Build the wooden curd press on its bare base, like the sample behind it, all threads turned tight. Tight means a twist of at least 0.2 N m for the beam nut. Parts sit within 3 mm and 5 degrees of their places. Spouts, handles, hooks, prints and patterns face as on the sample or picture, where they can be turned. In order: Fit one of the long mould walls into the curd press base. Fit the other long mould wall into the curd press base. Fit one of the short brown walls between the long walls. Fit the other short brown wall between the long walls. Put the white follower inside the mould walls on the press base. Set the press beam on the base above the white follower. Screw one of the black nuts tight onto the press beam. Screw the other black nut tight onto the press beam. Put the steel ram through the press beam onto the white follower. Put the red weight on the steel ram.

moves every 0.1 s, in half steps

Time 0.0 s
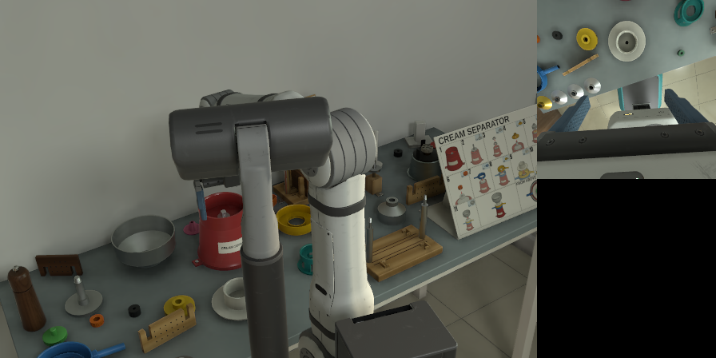C531 R472690529500600500596500527110e519612451

hold
B504500503
B514500509
B526500519
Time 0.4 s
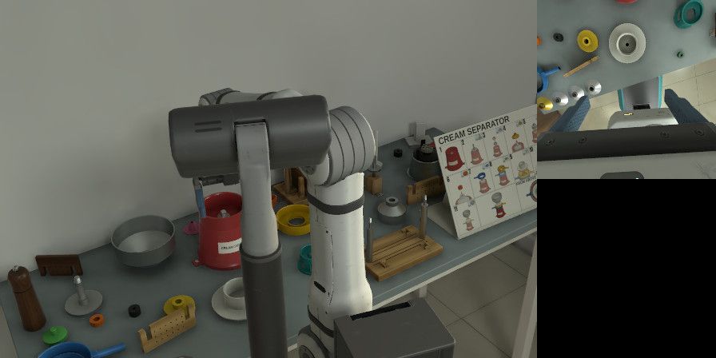C531 R470690532499600500596500527110e518612453

B536501529
R498502502 B541501536
B541501539
B534502536
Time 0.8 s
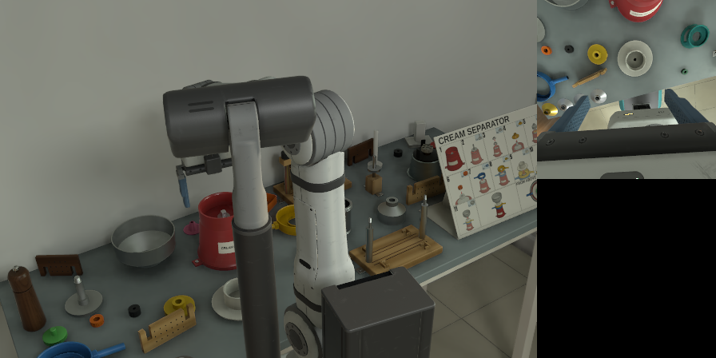C531 R459690544500600500594500533110e513612467

B523502529
hold
R502498498
hold
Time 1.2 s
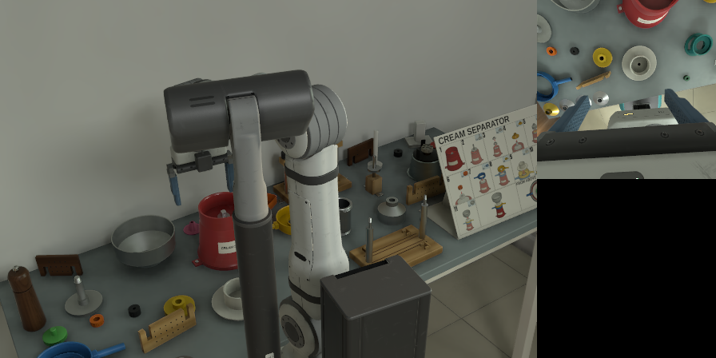C531 R456690546500600500593500537110e511612473

hold
hold
hold
R495512493500508500500 B500500500
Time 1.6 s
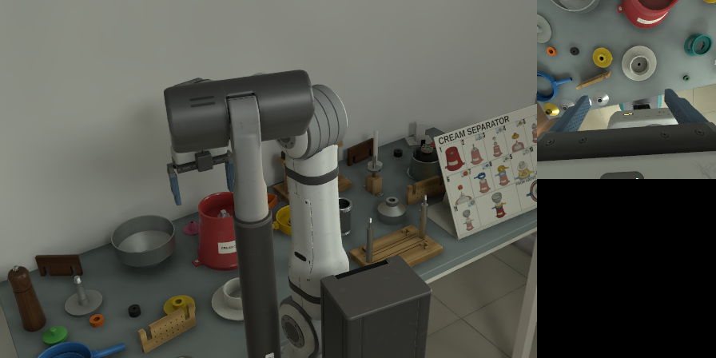C531 R456690546500600500593500536110e511612473

R486526487500518500460
R478542479500528500460
R475550474500536500460
R473556472500540500460
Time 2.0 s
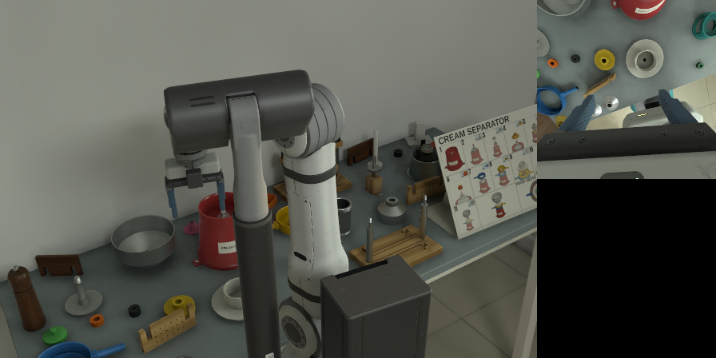C531 R451699542500600500599500516089e510612474

R471558472500542500460
R471558470500542500460
R469558469500540502460
R471556470502540502500
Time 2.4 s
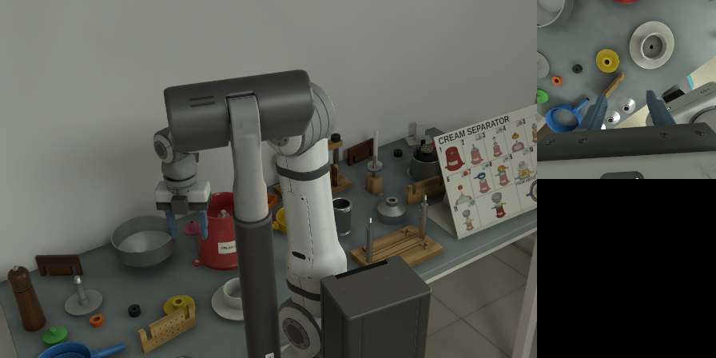C531 R446710536500600500600500490057e507612476

R471558472500542500500
R471558472500542500500
R469558471500542500500
R471556470500540502500
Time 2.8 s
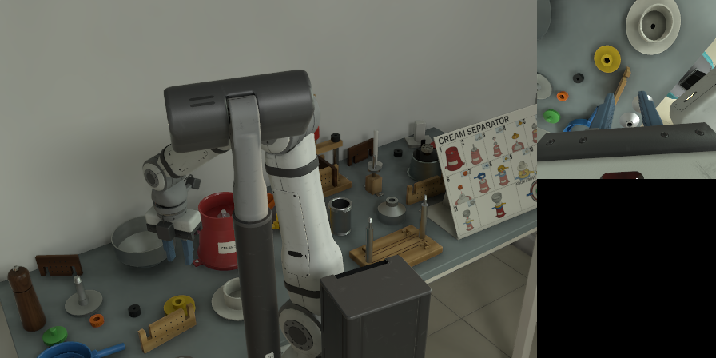C531 R439723530500600500591500458035e501613480

R471556470500540502500
R471558470500542500500
R469560469500542500500
R471562472500540500500
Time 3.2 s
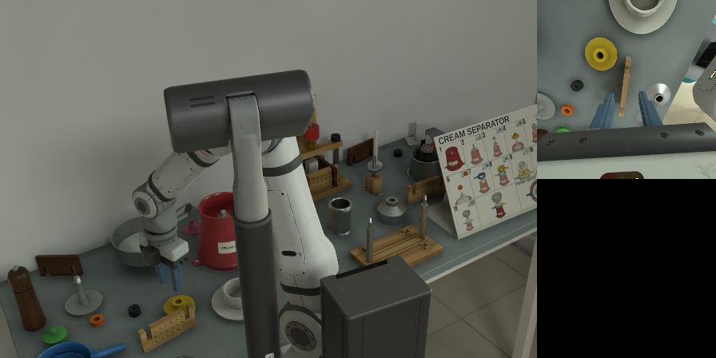C531 R433735523500600500575500434035e493615484

R475564474500536502500
R480560480500528502500
R486552487500518500500
R495530493500510500500
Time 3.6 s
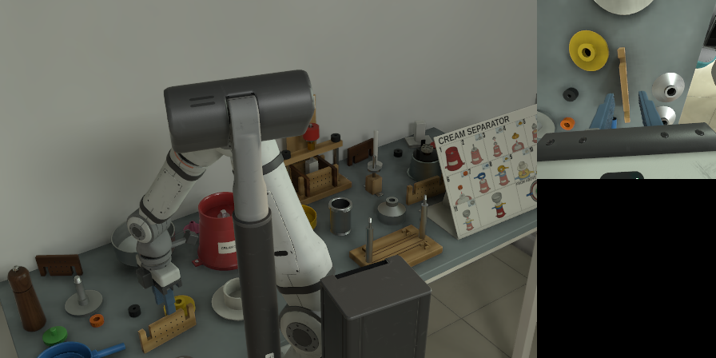C531 R429746520500600500563500422035e483618488

hold
R500498500
hold
R498504502
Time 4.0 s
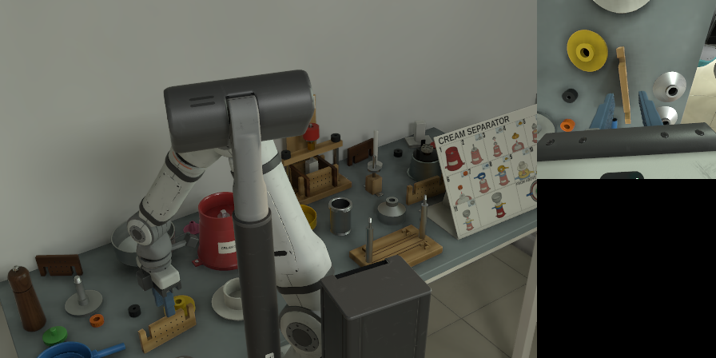C531 R429748520500600500561500421035e482618488

R496518501500498502500
R493534503
R493542503
R496540501
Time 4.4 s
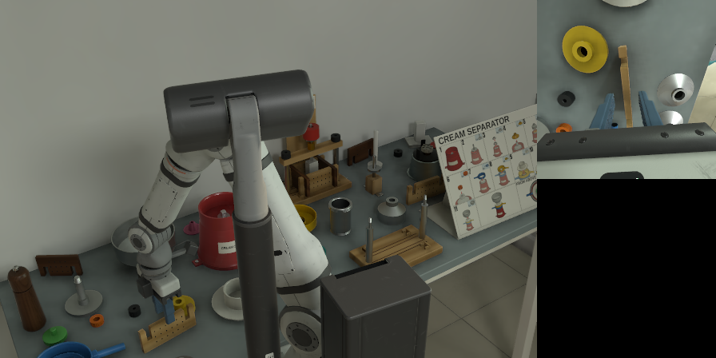C531 R428754520500600500562500421035e478620491

R500534500
R500530500
R500518500
hold
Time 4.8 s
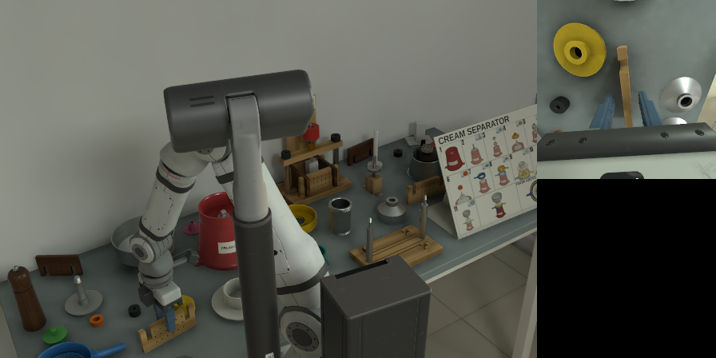C531 R428760520499600500562500421035e473623494

hold
R500498500500500500465
hold
hold
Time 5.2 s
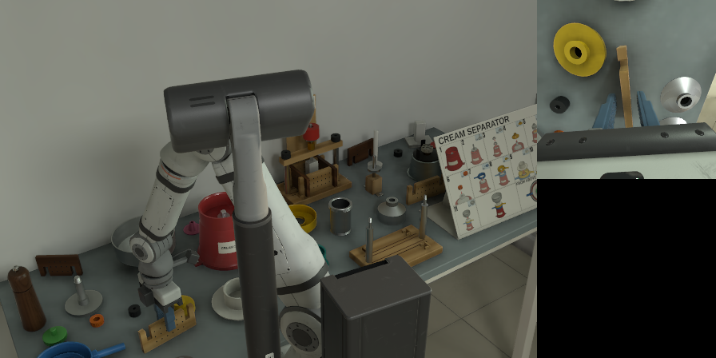C531 R428759520499600500562500421030e473623494

hold
hold
hold
hold
hold
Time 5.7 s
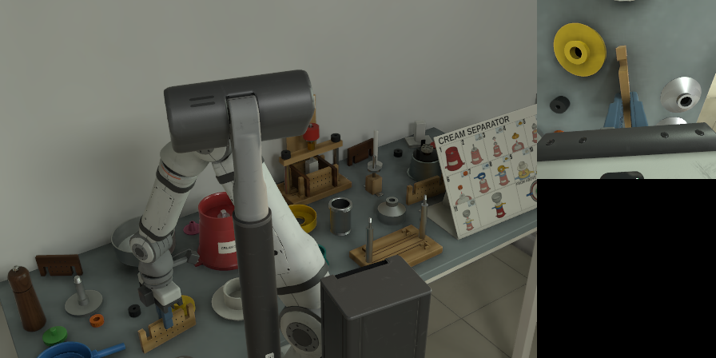C531 R428759520499600500562500421010e473623494

R500476500
R502450500
R507418504
R517404507
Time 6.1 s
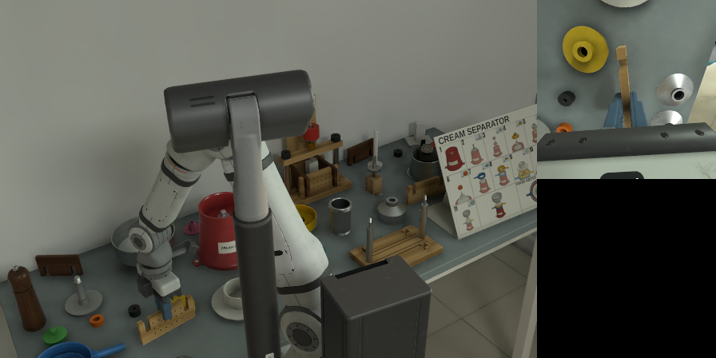C531 R428750520499600500562500421010e480619490

R544408517
R570426526500502500500
R591450535
R600466540500504498500
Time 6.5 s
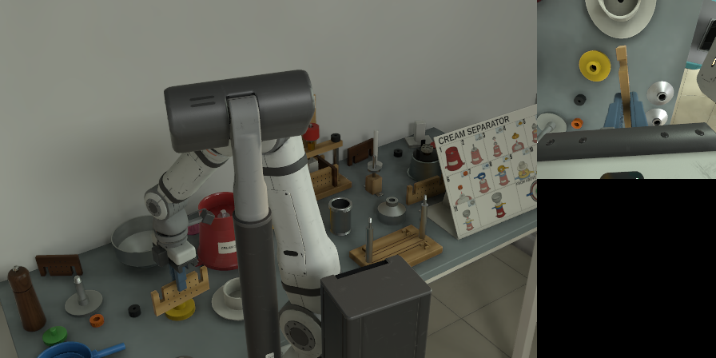C531 R438735524498600500561501421010e497614482

R606476542
R608478542500504498500
R608478542
R605476544500502498500
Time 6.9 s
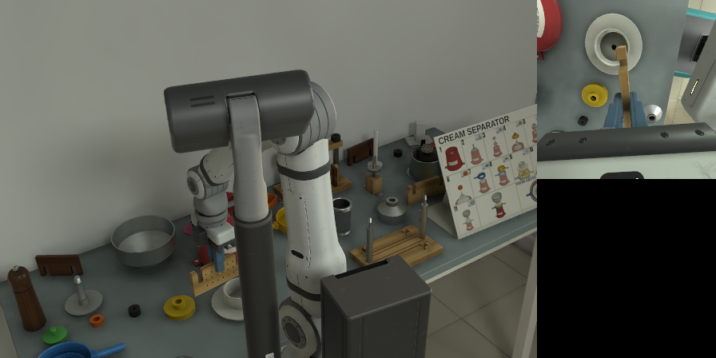C531 R462729534498600500559501419010e508612476

R605476546500502498500
R605478548500504498500
R605478544
R606476542500504498500
